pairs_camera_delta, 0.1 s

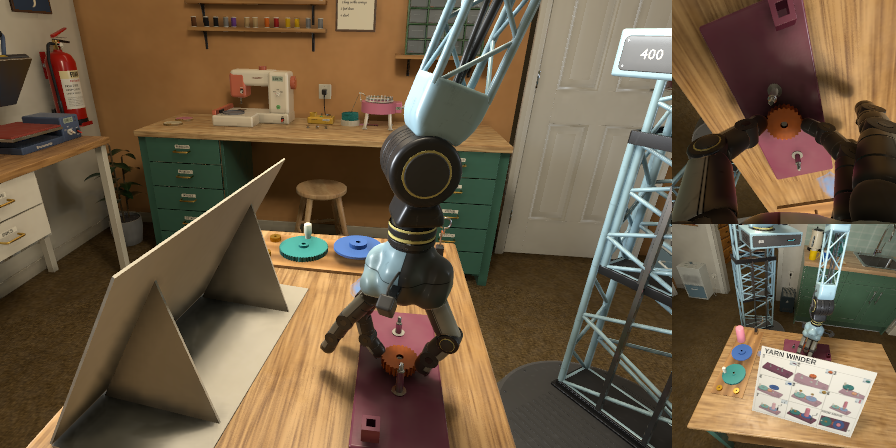R 92 183 606, -1 91 41, -89 -20 42, 44, tips 0 -35 176, 30 100 174, 0 33 178, -30 100 174. Camera 463, 2 -91 -40

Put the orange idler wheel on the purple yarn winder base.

position x=+0 y=+5 z=+2 rotation rx=+0.0 ry=+0.0 rz=+0.0 grip=-15 thumb thumb_x=+0 thumb_y=+12 thumb_z=-3 index index_x=+0 index_y=+0 index_z=+0 middle middle_x=+0 middle_y=-16 middle_z=-5 ring ring_x=+0 ring_y=+0 ring_z=+0
